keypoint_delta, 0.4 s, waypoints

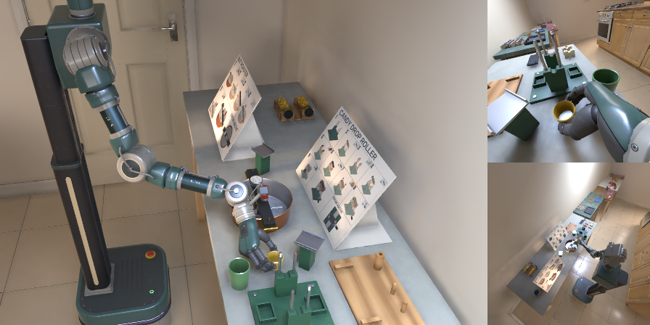R 85 1015 942, 67 71 -23, -33 0 -95, 37, tips 15 19 125, 24 72 125, 6 70 125, -10 43 56, -22 42 51. Base. Camera 1048, 0 58 82, 100 0 0

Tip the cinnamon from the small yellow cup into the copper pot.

R500511500495499485504499513t502518497i499490498m500492498r500499500l500500500 B500500500
